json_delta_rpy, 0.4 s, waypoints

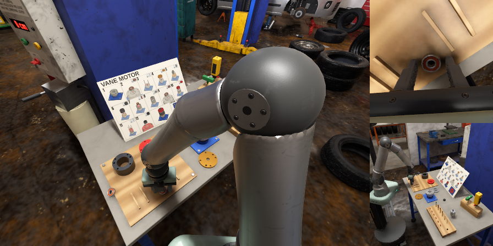R 280 248 18, -1 0 -100, 11 -99 0, 45. Base. Head 2 45. Camera 13 153 645, 70 3 -71, 4 -100 0

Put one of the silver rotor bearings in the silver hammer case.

{"arm": {"position": {"x": 0.1, "y": -0.1, "z": -1.0}, "grip": 0.05}, "head": {"pan": -0.1, "tilt": 0.0}}
